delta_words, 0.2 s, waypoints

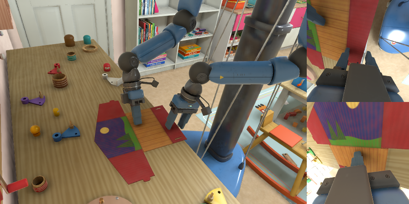R -24 545 590, 19 88 -43, -37 47 80, 0. L 120 543 578, -26 96 -11, 88 28 38, 50. Camera 560, 4 61 79, 100 -7 0

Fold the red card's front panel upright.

R right 1 down 8 away 1 tipaway 1 L left 5 down 6 near 2 tipaway 0
